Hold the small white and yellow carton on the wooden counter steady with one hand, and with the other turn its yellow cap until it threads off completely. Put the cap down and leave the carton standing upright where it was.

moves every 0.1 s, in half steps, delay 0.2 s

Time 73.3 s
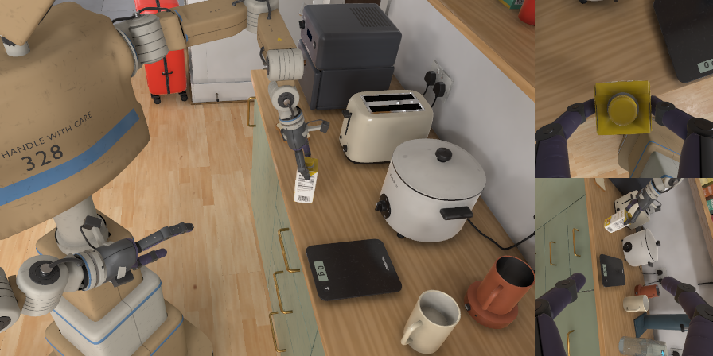C543 R462662378567536565555418489086t500448646i500551647e365638307 L532696469534594495486500401048t500532645i500467646e497611521

R522540501528518517500 L458486409500522500500
R520538502528516515500 L458486409498522500500
R520536504528516515500 L458486409498522502500
R519532506528516517500 L460486409500524502500
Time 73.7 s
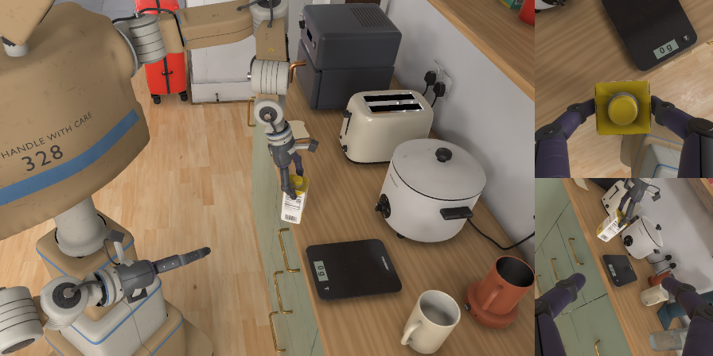C543 R468672378571531563563431464086t500448646i500551647e367647310 L524693448533594490469501405048t500532645i500467646e502608504

R519530506530516518500 L458486409500526500500
R517528506530516516500 L460486409500528500500e493486423
R517526506528516515500 L460486411500530500500
R517524508530516516500e512526521 L460484411498532500500
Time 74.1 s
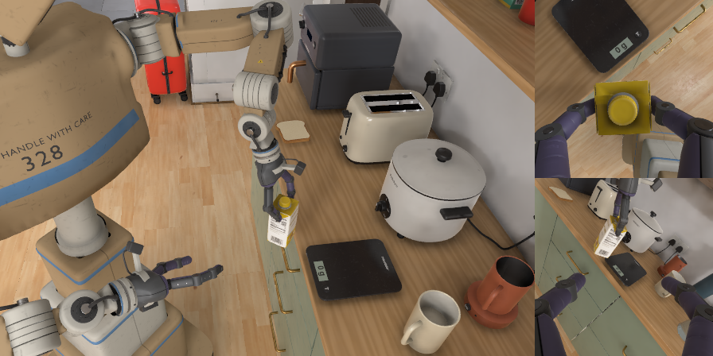C543 R474681379574527562565451443086t500448646i500551647e369655315 L515691427530594484452500412048t500532645i500467646e503606487

R517520510532514516500 L463488419498534500500
R517518510531512514500 L470490432498534500500
R515514510529512513500 L478492449498532500500
R513510512525510513500 L484492466498526500500
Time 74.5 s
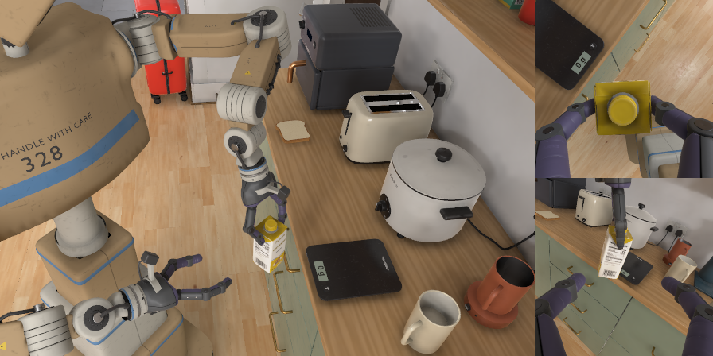C543 R478686380578522559563475427086t500448646i500551647e371662320 L507689408525594477433500426048t500532645i500467646e501604472

R509508509521508510500 L489492477498518500500
R507506509517508508500 L490494481500512500500
L493496491
hold
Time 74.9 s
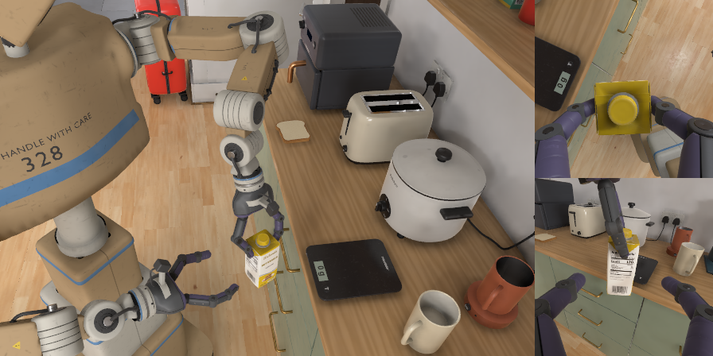C543 R481689382580518557559496419086t500448646i500551647e372667325 L503688398520594472419500441048t500532645i500467646e499604467

R498496502500500500500 L498496502498500500500
hold
R503498506t500501500i500498500 Lt500472491i500541484
R518500518t500511500i500484500 Lt500468488i500546479
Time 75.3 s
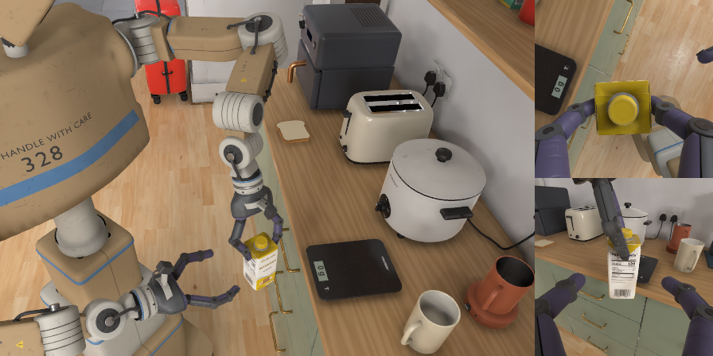C543 R482690382581517556557500418086t500448646i500551647e372668326 L503688397520594472418500443048t500532645i500467646e499604466

R535502530t500503500i500498500
R548504538t500514499i500480498
R554506540t500499500i500499500
R550506538t500499500i500501500
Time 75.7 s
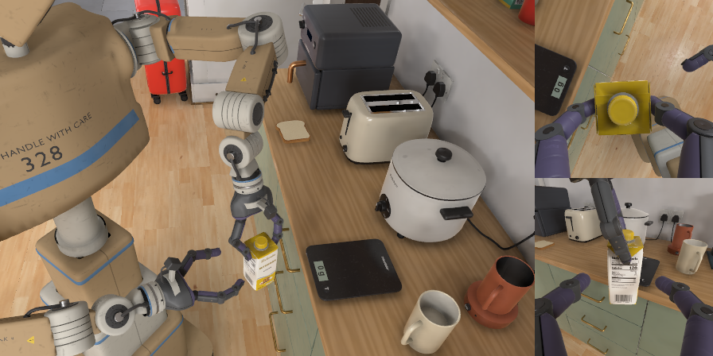C543 R485690384581517556557500418073t500454646i500544647e376669329 L503688397520594471418500443047t500531645i500468646e499604466

R540506533t500502501i500502501
R533504526t500505500
R522502517i500498500
R509498509
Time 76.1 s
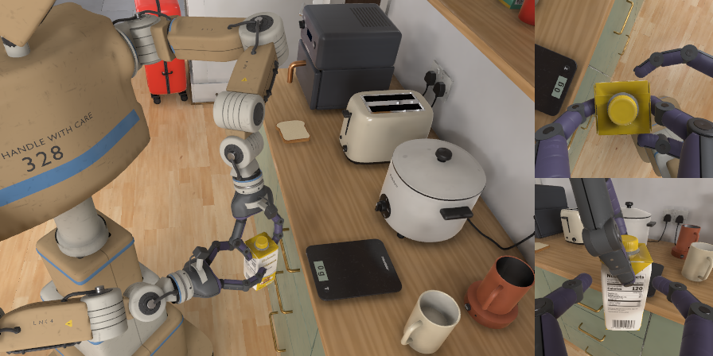C543 R498692394581517557557500418067t500456646i500541647e388669338 L503688397520594471418500443047t500531645i500468646e499604466

hold
hold
R498498500t500505500i500495500
hold
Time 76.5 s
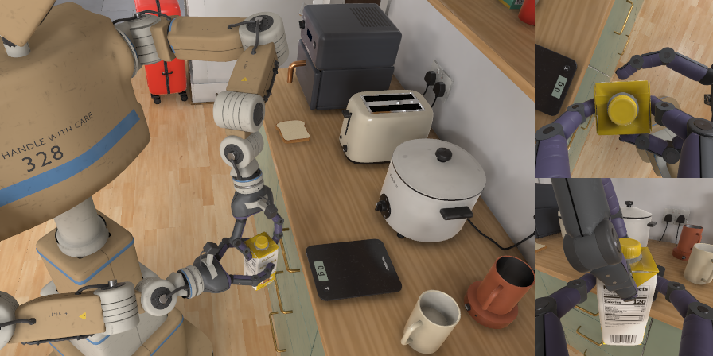C543 R501693396581517556557500418061t500461646i500539647e391669341 L503688397520594471418500443047t500531645i500468646e499604466

Rt500505500i500495500
R496496502t500505500i500495500
Rt500508499i500488498
Rt500520495i500469491
